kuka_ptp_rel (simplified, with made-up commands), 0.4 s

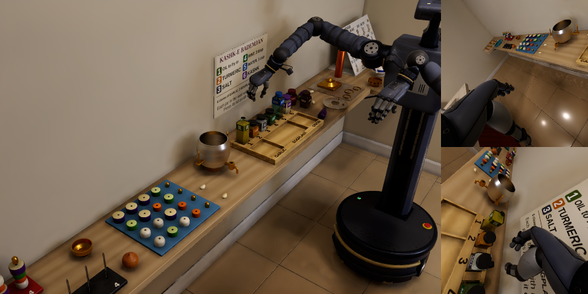R joints 50 105 -60 105 -112 50 -147, 422 -611 198, -6 -16 -99, 93 -36 0, 34, tips 15 22 124, 24 71 126, 7 72 125, -10 40 66, -22 39 60. L joints 86 18 -54 99 60 -101 45, 546 15 367, 0 0 -100, -93 37 0, 96, tips 15 12 123, 21 -106 124, 4 -106 125, -13 -107 122, -28 -104 102. Torso joints 677. Base. Camera 2144 472 1192, -68 -51 -53, -61 79 1

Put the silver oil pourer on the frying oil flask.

R: PTP_REL {A1 -2.08, A2 -0.39, A3 -4.29, A4 -4.81, A5 1.95, A6 -8.27, A7 -5.22}
R: GRIP(33.8)
L: PTP_REL {A1 0.01, A2 -0.06, A3 -0.04, A4 -0.12, A5 -0.03, A6 0.03, A7 -0.04}
